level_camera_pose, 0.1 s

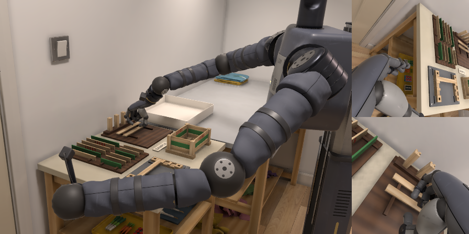R -145 559 1415, 0 100 -1, -88 0 47, 16, tips 17 25 107, 17 68 108, 6 43 74, -10 40 66, -22 39 59. L -163 497 812, 59 26 77, 77 -49 -42, 96, tips 15 12 123, 21 -106 124, 4 -106 125, -13 -107 122, -28 -104 102. Camera 609, 1 34 94, 100 -4 0
R464640604500600499412500547016t500500500i500500500m500500500r500500500l500500500 L459624453559526577577451458096t500500500i500500500m500500500r500500500l500500500

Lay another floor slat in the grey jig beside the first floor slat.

R462640612500600500412500548016l500499500
